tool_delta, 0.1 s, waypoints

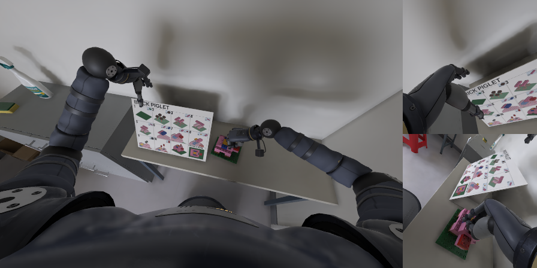R 156 620 303, -2 100 0, -95 -2 33, 0, tips 16 47 118, 27 54 127, 5 40 120, -10 42 60, -22 40 55. L -237 397 441, 0 100 0, -9 0 -100, 96, tips 15 12 123, 21 -106 124, 4 -106 125, -13 -107 122, -28 -104 102. Base. Camera 1508, 0 85 52, 100 0 0

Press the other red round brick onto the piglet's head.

R500499503500498500501t495493502i500499500m499509505r500500499l501500498 L501501500 B500500500
